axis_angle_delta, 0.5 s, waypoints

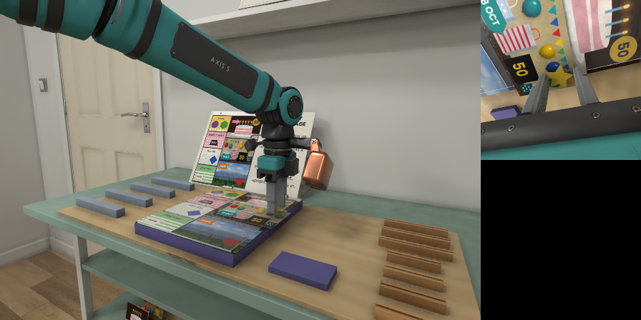R 624 -380 61, 0 0 -100, 96 -30 0, 37. Camera -8 -464 288, 95 26 -19, 26 -97 0

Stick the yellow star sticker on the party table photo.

position: -0.1 0.0 -0.9; rotation: -0.09 0.08 0.99 0.9; gripper: 3.4
